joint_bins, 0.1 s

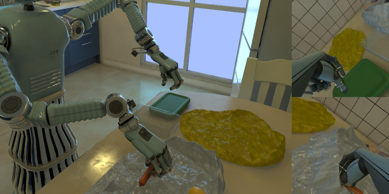R joints 63 29 -46 74 -141 65 -140, 680 -24 816, -21 5 -98, 96 19 -20, 16, tips 16 72 127, 25 104 128, 7 104 128, -11 104 123, -28 99 106. L joints 0 115 -17 124 48 -30 68, 471 389 904, -10 8 -99, -99 -3 10, 30, tips 16 -66 127, 25 -112 127, 7 -112 127, -9 -63 72, -20 -61 63. Torso joints 338. Camera 1057 -617 1420, -51 73 -45, 81 59 3

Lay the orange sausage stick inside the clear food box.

130 131 131 126 131 126 124 2 128 128 128 128 128 128 128 128 128 128 128 128 128 128 128 154 102 122 117 143 99 100 70 128 128 128 128 128 128 128 128 128 128 128 128 128 128 128 127
